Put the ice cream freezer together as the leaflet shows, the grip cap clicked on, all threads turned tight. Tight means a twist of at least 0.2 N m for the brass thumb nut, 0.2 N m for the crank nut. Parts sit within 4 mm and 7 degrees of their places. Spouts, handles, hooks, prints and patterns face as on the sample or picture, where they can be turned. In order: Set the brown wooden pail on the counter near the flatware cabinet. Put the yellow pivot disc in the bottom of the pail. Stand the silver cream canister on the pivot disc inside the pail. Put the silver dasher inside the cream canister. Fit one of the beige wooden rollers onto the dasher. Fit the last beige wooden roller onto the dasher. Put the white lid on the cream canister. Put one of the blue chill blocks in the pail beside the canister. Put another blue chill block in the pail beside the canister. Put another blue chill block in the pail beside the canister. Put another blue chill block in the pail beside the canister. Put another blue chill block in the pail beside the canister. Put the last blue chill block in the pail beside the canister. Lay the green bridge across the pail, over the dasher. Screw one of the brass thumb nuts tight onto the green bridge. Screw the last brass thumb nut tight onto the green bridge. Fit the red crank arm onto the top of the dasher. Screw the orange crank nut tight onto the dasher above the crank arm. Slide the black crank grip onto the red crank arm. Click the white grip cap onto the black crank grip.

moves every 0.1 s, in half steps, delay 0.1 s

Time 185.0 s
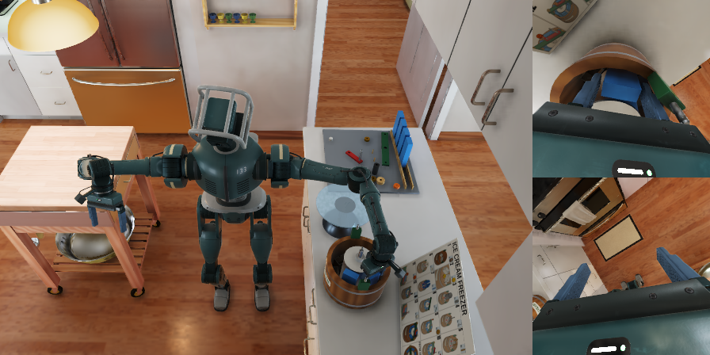C547 R366787457500591458406515531110e330784525 L597838437499600500412499452064e589786512

L504470502
L515450506500494500500e496480503
L531440515500486500500
L556454526501476498500
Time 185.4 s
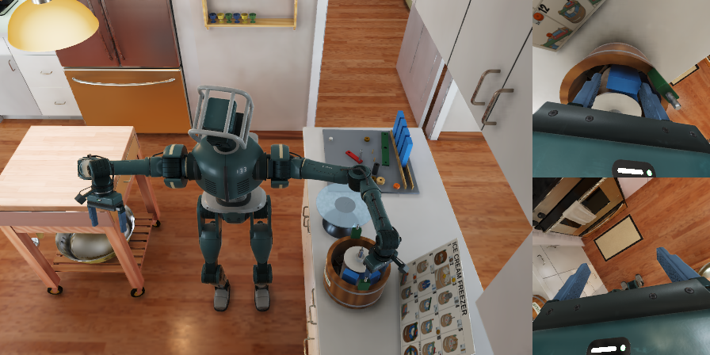C547 R366787457500591458406515531110e330784525 L600830438499600500414499449064e589784512

L578478536501466498500
L590494540500462500500
L588500539500462500500
L583504536501464498500
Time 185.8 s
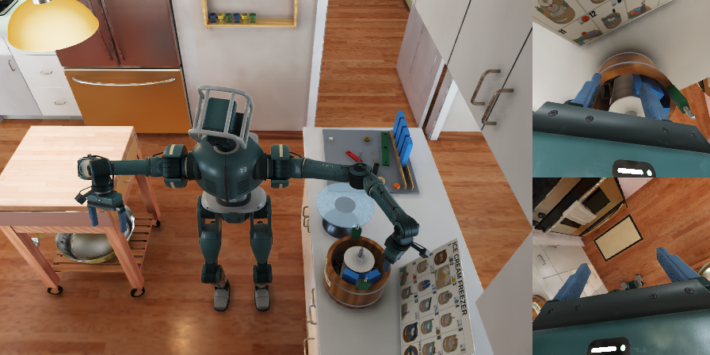C547 R366786457500591458406515531110e330784525 L616826446499600500429499430064e590784515

L575504534501468498500
L553506524499478497500
L534508516499486497500
L517504507
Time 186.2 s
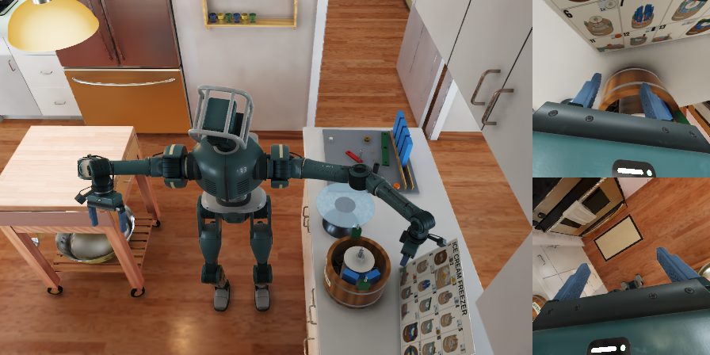C547 R366786457500591458406515531110e330784525 L630827452500600500445500416064e590785514

L504500500500498500500
hold
L500500500
B499500501
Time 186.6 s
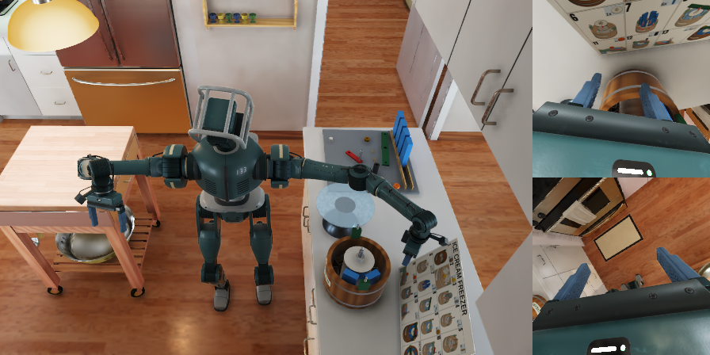C547 R366787457500591458406515531110e330784525 L631827452500600500447500415064e590785514

B494503506
B485508517
B474513529
B464517540
